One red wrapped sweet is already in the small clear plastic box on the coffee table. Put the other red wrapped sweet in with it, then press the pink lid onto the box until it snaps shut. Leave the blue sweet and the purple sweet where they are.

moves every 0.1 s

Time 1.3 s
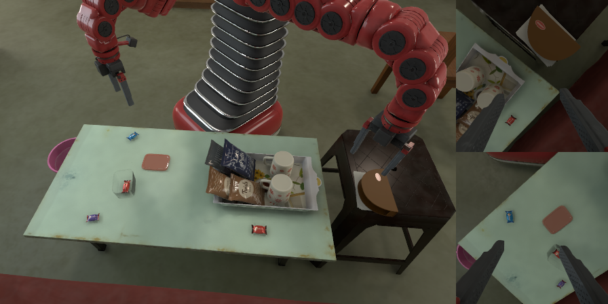C552 R416650424500600500565500424080e446588462 L592645355500600500565500424080e556563387

R500499501 L500499501500500500471
R495499507 L493501499500502500500
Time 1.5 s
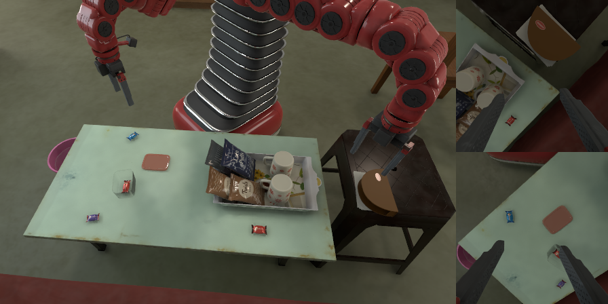C552 R416650425500600500565500424080e446587462 L592645355500600500565500424074e556563387

R487499517499500500500 L482506496500506500500
R477499528498500501500 L468512492500511500500
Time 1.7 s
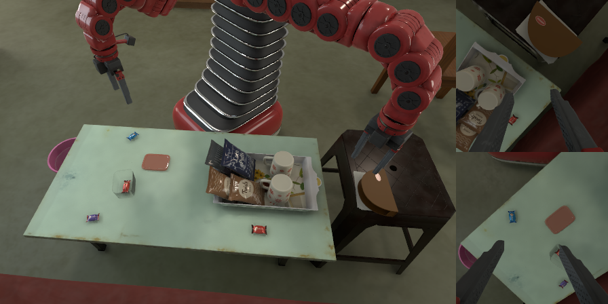C552 R414650428500600500565500424080e446588463 L589646354500600500562500421051e555563386

R470499535 L456517489500515500500
R469499535 L449520487500518500500
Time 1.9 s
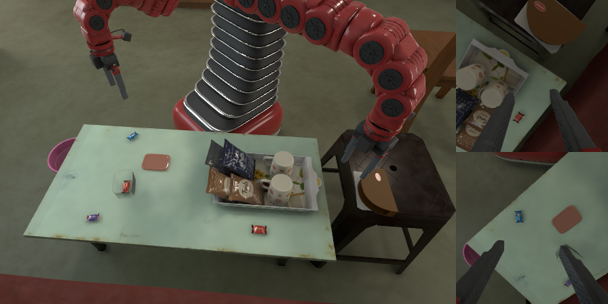C552 R410650432500600498565499424080e447589464 L583649352500600500556500417051e549565385

R475499529 L444522486499519500500
R484499519 L443524486500519500500
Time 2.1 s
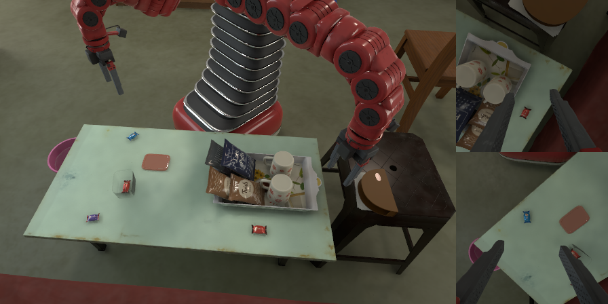C552 R404650438500600498565499424080e445589466 L571654349500600500544500410051e542566384

R492499510 L443524486500519500500
L444523485500520500500
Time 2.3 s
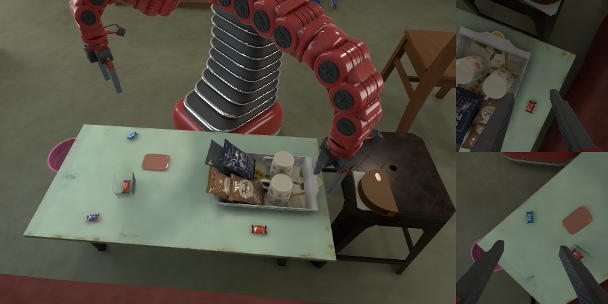C552 R403650440499600498565499424080e444589466 L562658347500600500534500406051e535568382

L443523486500520500500
L443523485499520500500
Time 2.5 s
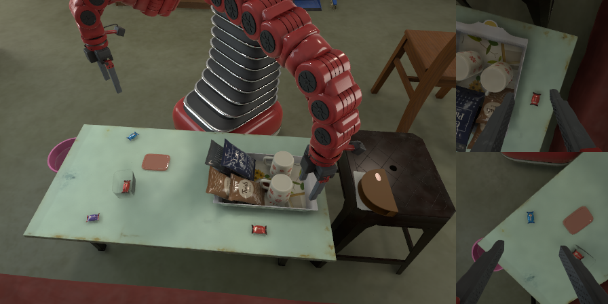C552 R403650440499600499565499424080e444589466 L552662344500600501522501402051e528569380

L443522485499519500500
L445522487499518500500
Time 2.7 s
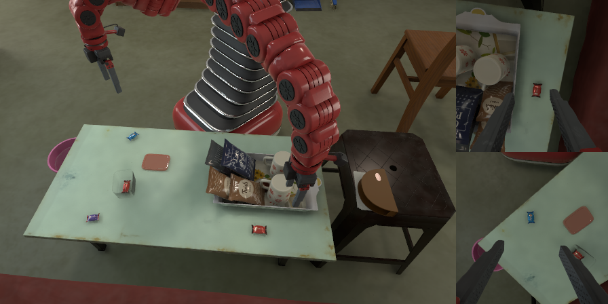C552 R403650440499600499565500424080e444589466 L544666342500600500513500401051e522571378

L448521487499517500500
L457517490500515500500
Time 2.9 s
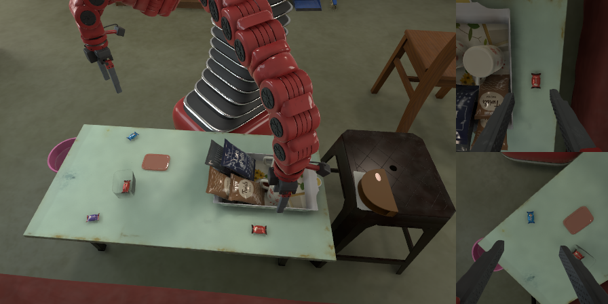C552 R403650440499600499565500424080e444589466 L535670340500600500503500400051e516573377

L468512491500511500500
L481507495499507500500
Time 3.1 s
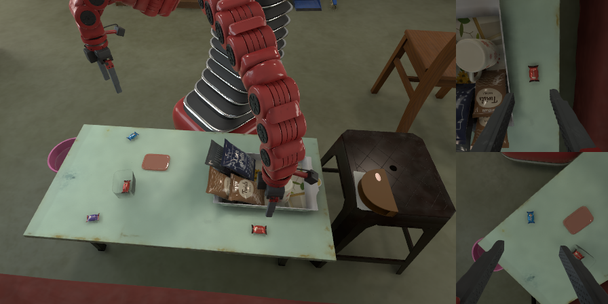C552 R403650440499600499565500424080e444589466 L528673338500600501494501400051e512575376

hold
hold
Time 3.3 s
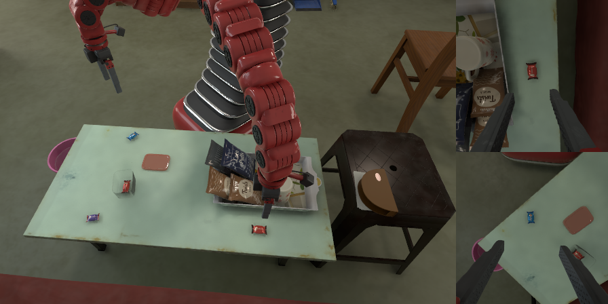C552 R403650440499600499565500424080e444589466 L526674338500600500492500400051e511576376

hold
hold
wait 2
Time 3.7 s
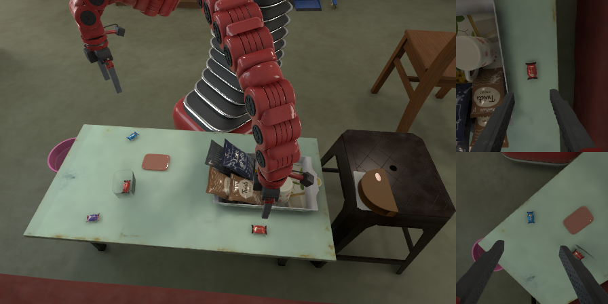C552 R403650440499600499565500424080e444589466 L526673338500600500492500400051e511575376

R500498502 L501497502
hold
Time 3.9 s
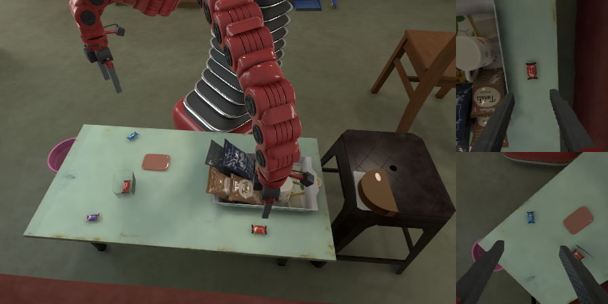C552 R403650440499600499565500424080e444589466 L526673338500600500492500400051e511575376

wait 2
L500498501
R500501501 L500500501
